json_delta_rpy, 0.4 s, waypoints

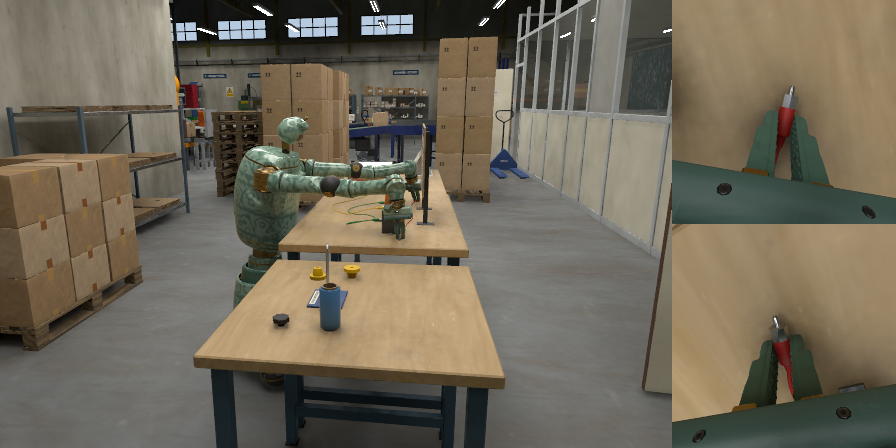R 732 -350 874, 13 -1 -99, -99 10 -13, 13. L 739 466 876, 20 37 -91, 93 -36 6, 13. Base. Camera 927 -2348 1406, -22 95 -23, 97 22 -1

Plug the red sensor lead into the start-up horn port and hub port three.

{"right": {"position": {"x": -8.6, "y": -0.6, "z": 150.7}, "rotation": {"roll": 3.4, "pitch": -12.8, "yaw": 0.4}, "grip": 0.00}, "left": {"position": {"x": -36.1, "y": -9.4, "z": 130.9}, "rotation": {"roll": 0.5, "pitch": 0.8, "yaw": -2.9}, "grip": 0.00}, "base": {"forward": 0.1, "left": 0.0, "turn_left": 0.0}}
